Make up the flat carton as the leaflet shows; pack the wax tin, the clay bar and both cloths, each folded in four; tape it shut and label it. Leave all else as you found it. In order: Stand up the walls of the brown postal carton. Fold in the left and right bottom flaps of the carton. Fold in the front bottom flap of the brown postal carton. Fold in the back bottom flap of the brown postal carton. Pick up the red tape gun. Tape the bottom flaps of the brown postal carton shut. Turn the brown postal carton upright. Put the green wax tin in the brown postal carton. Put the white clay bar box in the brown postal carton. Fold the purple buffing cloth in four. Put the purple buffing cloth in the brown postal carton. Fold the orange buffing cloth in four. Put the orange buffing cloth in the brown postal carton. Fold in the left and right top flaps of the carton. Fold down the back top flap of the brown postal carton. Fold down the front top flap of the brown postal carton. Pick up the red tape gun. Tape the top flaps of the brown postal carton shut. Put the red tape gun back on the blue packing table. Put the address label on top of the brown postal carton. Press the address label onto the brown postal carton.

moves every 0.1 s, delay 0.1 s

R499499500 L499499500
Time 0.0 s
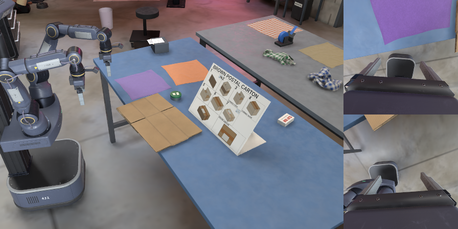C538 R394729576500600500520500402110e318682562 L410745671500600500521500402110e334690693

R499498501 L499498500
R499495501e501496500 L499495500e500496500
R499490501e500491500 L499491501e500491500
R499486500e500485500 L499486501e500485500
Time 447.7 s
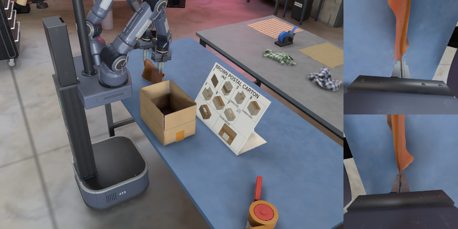C538 R488744666489599493585513551002e485623623 L463744708489599494415487449003e432617703

R512507507498500504500 L512507507498500504500
R512507507498500504500 L512507507498500504500
R512507507498500504500 L512507508498500504500
R511507507498500503500 L511507508497500503500
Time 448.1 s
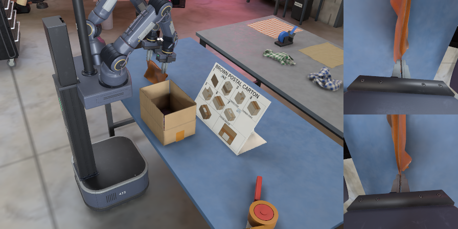C538 R493747669482598490584520550002e491629626 L468747711483598490416480450003e438623706

R512507507497500503500 L511507507497500504500e515516504
R512507507497500504500 L511507507498500504500e516517503
R511509507497500505500 L512508507498500504500
R510510506498500504500 L511510506497500504500
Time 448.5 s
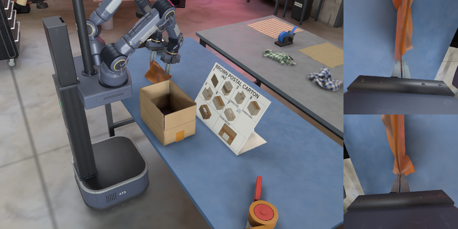C538 R498750672477596486583527549002e495636629 L473750714477596487417474451003e444629708

R510511506497500504500 L510511506497500505500
R510510506497500504500 L509510506497500505500
R510510506497500505500 L510510506497500504500
R510510506498500505500 L510510507498500504500
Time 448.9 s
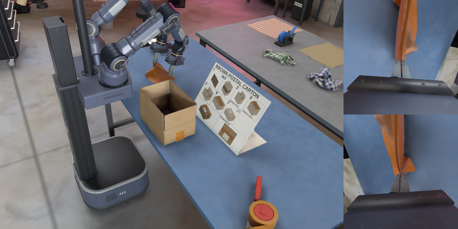C538 R503754675471594482581534548002e500644633 L478754717471594483419466452003e450637711

R510510506497500504500 L510510506498500504500
R510510506497500504500 L510510506497500505500
R508510506498500504500 L509510506497500504500
R508510505498500504500 L508510506498500503500
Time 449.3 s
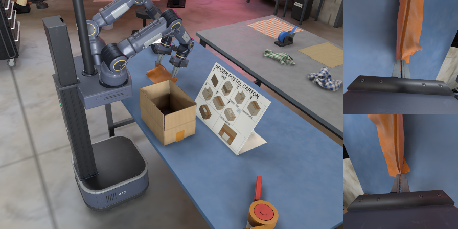C538 R507759677465591479578541547002e503652637 L483759719465591479422459453003e455645714

R508510505498500503500 L508510505498500503500
R508510505498500503500 L508509505498500503500
R508510504498500503500 L508509505498500503500
R508509504498500503500 L508510505498500503500
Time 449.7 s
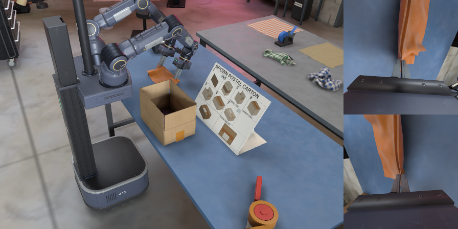C538 R511763680460588476576547545002e505661641 L486763722460589476424454455003e459654717

R508510505497500503500 L507510504498500504500
R507509505498500504500 L506510504498500504500
R504506503 L504506503
hold
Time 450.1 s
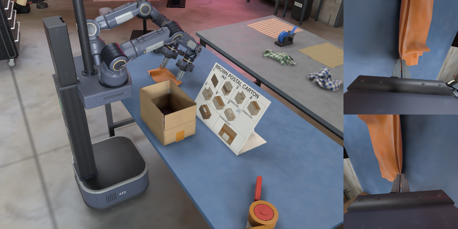C538 R515767682455585473573552544002e506671645 L490767724455586474426448456003e462663719

hold
L499499500500500500500
R499500499499500500500
hold
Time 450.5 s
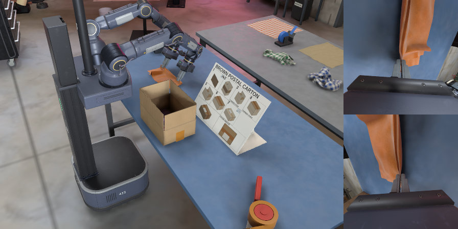C538 R515768682455585474573552544002e506672645 L490768724455585473427448457003e462665719

hold
hold
R499498500500500500510 L499499499500500500507
R499498500500500500507
hold
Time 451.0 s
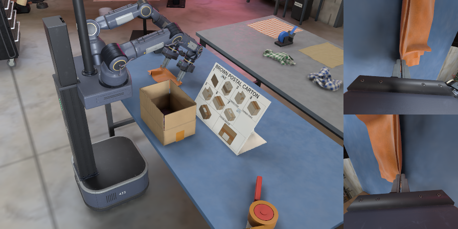C538 R515768682454585473573553543002e506672645 L490768724455585473427448457003e462665719

L499499500
hold
hold
R499499499500500500509 L499499499500500500509
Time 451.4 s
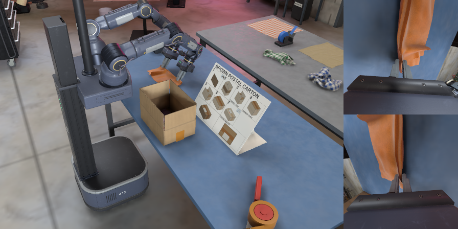C538 R515768682454585473573553543009e506672645 L490768724455585473427447457009e462665719

hold
hold
L499499500
hold
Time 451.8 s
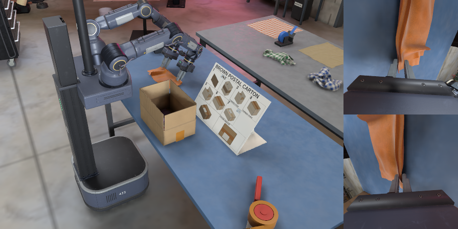C538 R515768682454585473573553543009e506672645 L490768724455585473427447457018e462665719

hold
R500498500 L500498500
R505495503 L505495503
R509492506 L509492505500500500503
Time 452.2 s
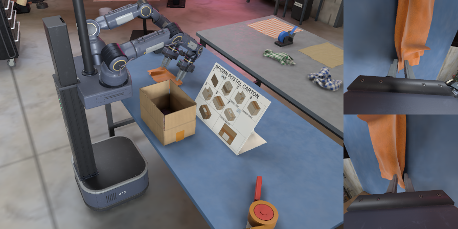C538 R515767682454585473573553543018e506672645 L491768724455585473427447457018e462665719

R511491507500500500503 L511491507
R509489506501500498500 L509489506501500498500
R503484502505500492500 L502483503505500493500
R497477498508500486500 L495477500508500487500e487450487
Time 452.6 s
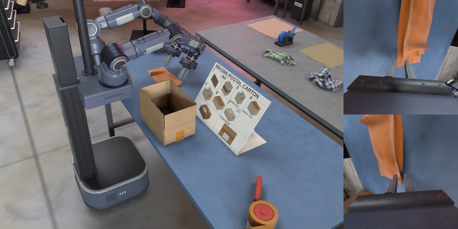C538 R520764685456586474574551544018e505674647 L495764727456586474426449456021e462666720

R492473495510500484500 L491473498510500483500
R492475496509500485500 L491476498509500484500
R496485498506500491500 L495485499506500491500
L498495500502500497500
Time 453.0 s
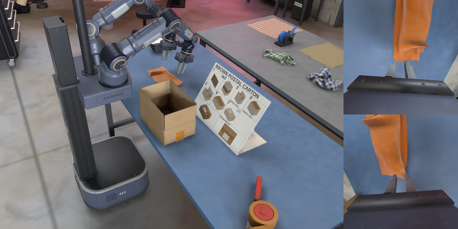C538 R517754684476596486582528549021e502652638 L492754727476596486417472451021e455644715

R500500500 L500500501
hold
R497498500500501499500 L497498501
R494498502500507497500 L491493506501500498500
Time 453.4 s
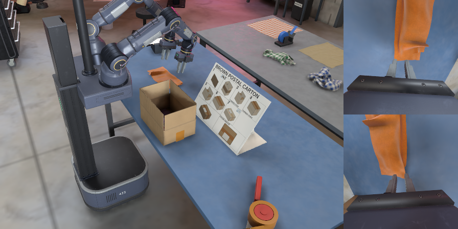C538 R518754684476596486583527549021e501649637 L492754727477596486417473451021e453642714

R490498505501513495503 L487489512503501495503
R488497507501516494500 L484486514504501494500
R488496507501516493504 L484485514503501494504
R488497507501516493500 L484485514503501494500
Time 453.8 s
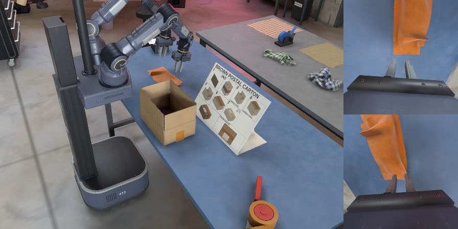C538 R514753686481598491592521534021e499645638 L487749732483598490415480451025e449636715

R488497506502516493500 L484486515503501495500
R488497506502516494500 L484486514503501495500
R489496506502516494503 L485486514504501495503
R489496506501516494500 L485486515504501494500
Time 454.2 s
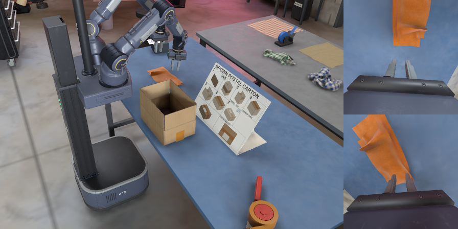C538 R509752689489599497599511512028e493639639 L481744738491599494413489451028e440628717

R489496506501516493500 L485486514503501494500
R489497506501516493500 L484485515503500494500
R487498507501516494503 L483485514503500495500
R485500508501516497500 L483487511
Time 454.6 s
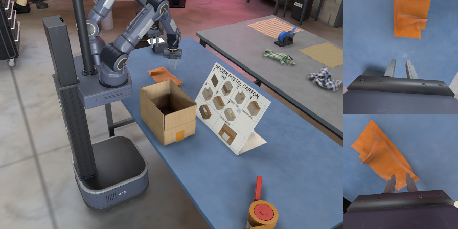C538 R505751692498600499599502489031e486634643 L475738744499600499412499452028e431621719

R483503509500517499500 L482489508501500499503e486492500
R482505509500517500500 L482490507
R481505510500518500500 L481489506
R481504510500518500500 L481488507
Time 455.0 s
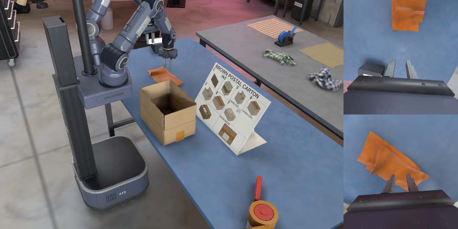C538 R498752696500600500594500465031e480632649 L468734748501600501412501452028e424616720

R482504510500517500503 L482489507
R482504510500517500500 L481489507
R482504509501517500500 L481490507
R482505509501518500500 L481489507
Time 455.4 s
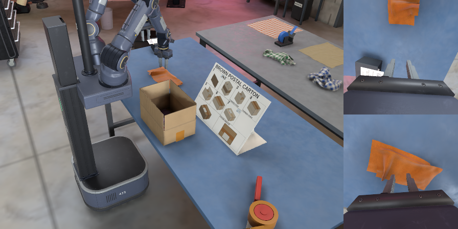C538 R491754700500600500582500443031e473633656 L460729751501600500412501452031e416613721

R482505510500518500504 L482489507
R481504510500517500500 L482489506
R481504509500517500500 L481489506
R481504509500518500500 L481489506
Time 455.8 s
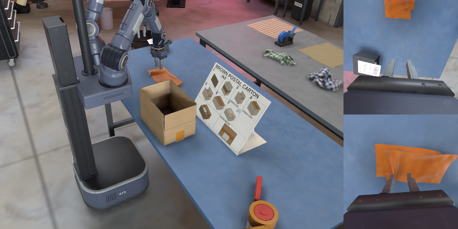C538 R483756705500600500565500424035e467634661 L453725755501600500412501452031e409611721

R484506508500516500500 L484490506
R490510505501510500500 L490493504
R497514501 L496497500
R500516499500500500500
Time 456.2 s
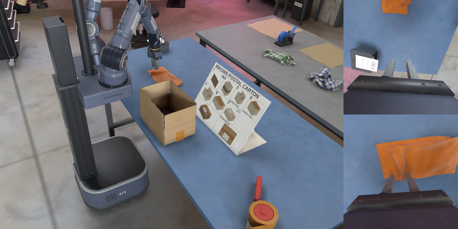C538 R478760708500600500549500413035e461636666 L447722757501600500412501452031e402609722

R500517499
R499517499
R499515499
R500510499
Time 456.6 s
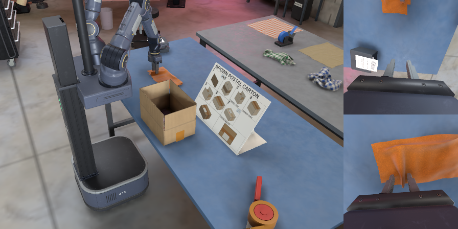C538 R478767708500600500550500413035e462641670 L447722757501600500412501452031e402609722

R500507499
R500505499
R499504499
R499504499
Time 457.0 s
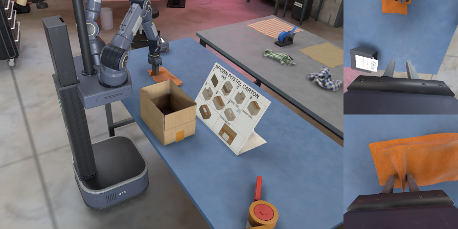C538 R478770708500600500550500413035e463644671 L447722757501600500412501452031e402609722

R500504498
R500502498
hold
hold
hold
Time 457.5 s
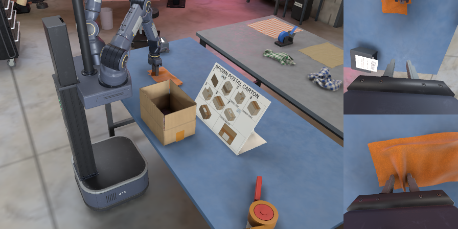C538 R478771708500600500550500413035e463645672 L447722757501600500412501452031e402609722

hold
hold
L500498498
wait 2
R500502498500500500505
hold
R500502499
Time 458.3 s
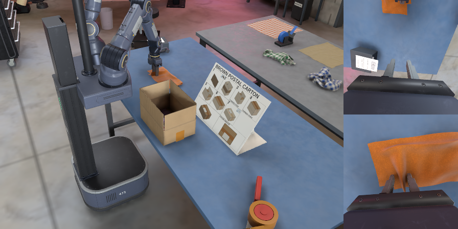C538 R478771708500600500550500413035e463645672 L447722757501600500412501452031e402609721

hold
R500502499500500500505
hold
R499502500500500500504
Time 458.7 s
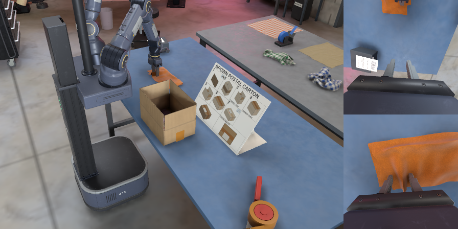C538 R478771708500600500550500413044e463645672 L447722757501600500412501452031e402609721

R499502501
R499502502500500499504
R499502502
R498502501500500500505
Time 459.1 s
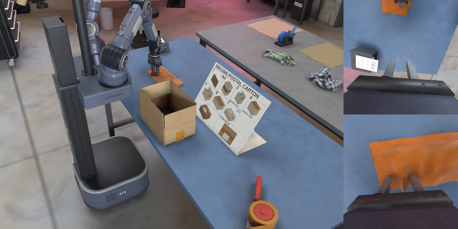C538 R478771709500600500550500413051e463645672 L447722757501600500412501452031e402609721

R498502501
R498502501500500500504
R498502501
R499502501500500500504
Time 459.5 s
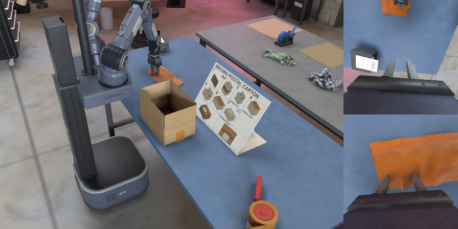C538 R478771710500600500550500413059e462645672 L447722757501600500412501452031e402609721

R499502501
R499502501500500500505
R498502502
R498502502
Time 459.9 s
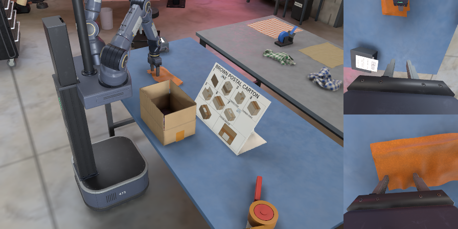C538 R477771711500600500550500413068e462646672 L447722757501600500412501452031e402609721

hold
R499502501
hold
hold
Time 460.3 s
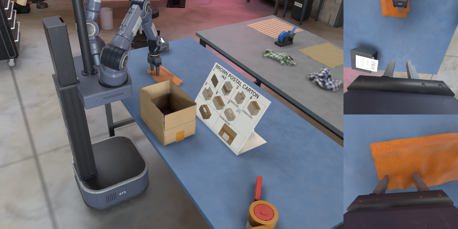C538 R477771712500600500550500413068e462646673 L447722757501600500412501452031e402609721

hold
R499496499
R499491499
R499487499
R501486497500500499497
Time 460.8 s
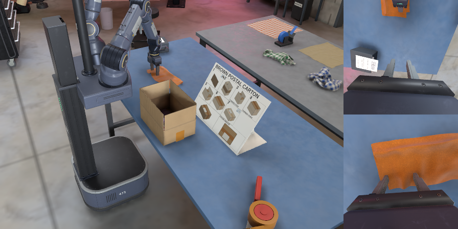C538 R477770712500600500550500413068e461645672 L447722757501600500412501452031e402609721

R510487492500499499500
R519489485500499500495
R525490481501499501500
R525490480500498500500
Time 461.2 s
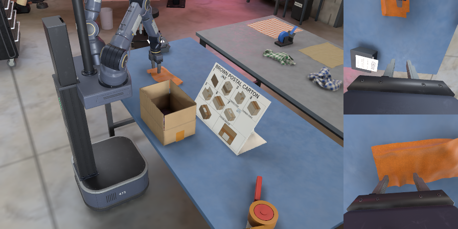C538 R481765709500600500550500414068e463641669 L447722757501600500412501452031e402609721

R525490480500498500497
R522491482
R515494488500499500500
hold
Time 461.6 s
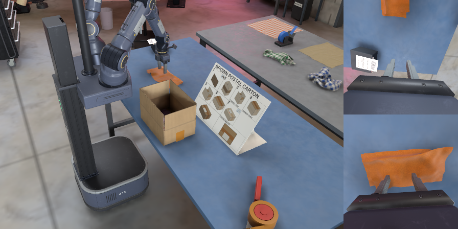C538 R491761701500600500552501415060e471637662 L447722757501600500412501452031e402609721

hold
hold
R501507498500500500503
R502515496500499500506
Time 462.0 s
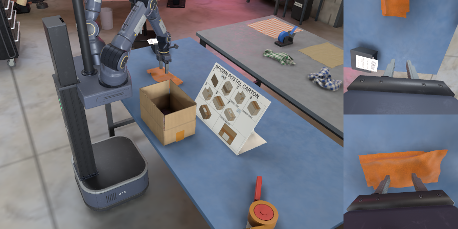C538 R493760700500600500553500415060e471637661 L447722757501600500412501452031e402609721

R502520495500498500500
R502519496
R501513497
R500508499
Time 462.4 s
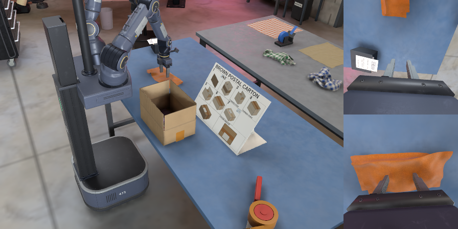C538 R494768699500600500555500416066e474642663 L447722757501600500412501452031e402609721

R500505499
R500505499
R500505499
R499504499
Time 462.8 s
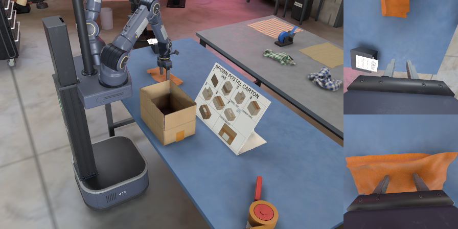C538 R494771699500600500555500416066e475644665 L447722757501600500412501452031e402609721

R499502499
hold
hold
R499502499500499500496
hold
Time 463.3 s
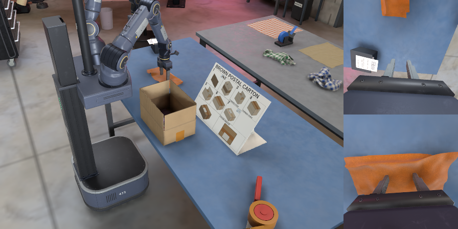C538 R494771699500600500555500416066e475645665 L447722757501600500412501452031e402609721

hold
hold
R499502498500500500496
hold
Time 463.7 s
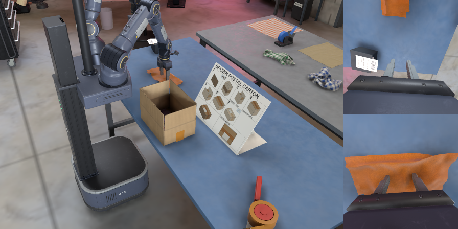C538 R494771699500600500555500417058e475645665 L447722757501600500412501452031e402609721

hold
hold
R499502498500500500497
hold
hold
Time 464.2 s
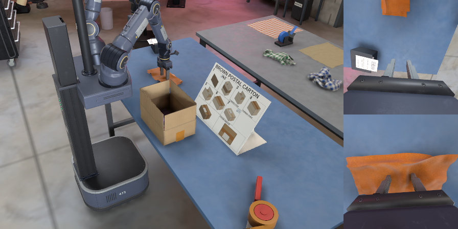C538 R494771699500600500555500417056e475645665 L447722757501600500412501452031e402609721

hold
R499502498500500500496
hold
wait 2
R499502498500500500496
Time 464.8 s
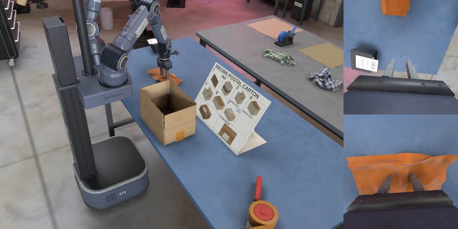C538 R494771699500600500555500417052e474645665 L447722757501600500412501452031e402609721

hold
hold
hold
R499503498500501500496
hold
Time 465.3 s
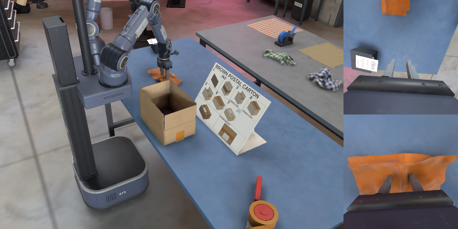C538 R494771699500600500555500417048e474645665 L447722757501600500412501452031e402609721

hold
hold
R499502498500500500497
hold
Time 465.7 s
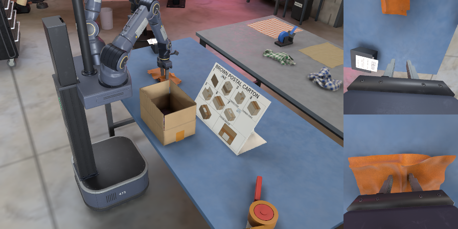C538 R494771699501600500555500416042e474645665 L447722757501600500412501452031e402609721

hold
hold
R499503498500500501496
hold
R499502498500500500500
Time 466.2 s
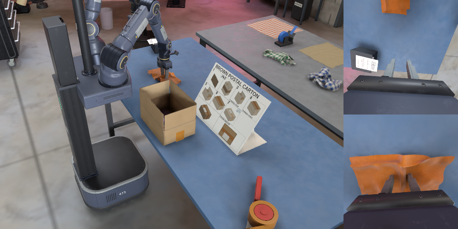C538 R494771699500600500555500416038e475645665 L447722757501600500412501452031e402609721

hold
R499503498500500500496
hold
hold
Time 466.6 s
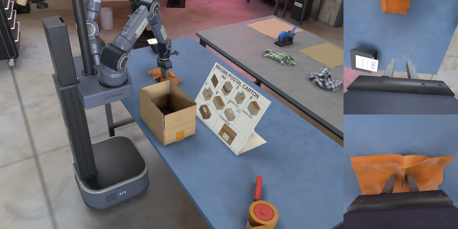C538 R494771699500600500555500416034e474645665 L447722757501600500412501452031e402609721

hold
R499503498500500500497
R499503498500500500497
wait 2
R499503498500500500495
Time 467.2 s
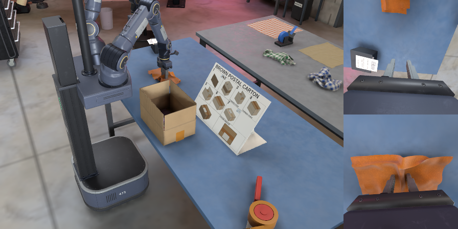C538 R494771699500600500555500416031e474645665 L447722757501600500412501452031e402609721

hold
hold
hold
R499503498500500500497
hold
